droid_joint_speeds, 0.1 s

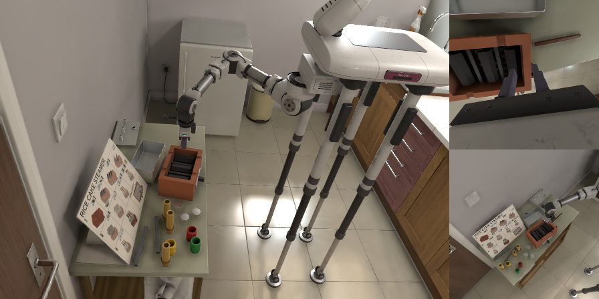R joints 47 98 -99 110 91 -86 62, 707 28 145, 0 -14 -99, 0 -99 14, 32. Torso joints 665. Base. Camera 712 1255 1113, -12 -77 -62, -99 6 12

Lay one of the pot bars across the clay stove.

[-0.32, -0.09, -0.08, -0.10, -0.02, -0.07, 0.69, 0.71, 0.001, 0.000, 0.000, 0.00]
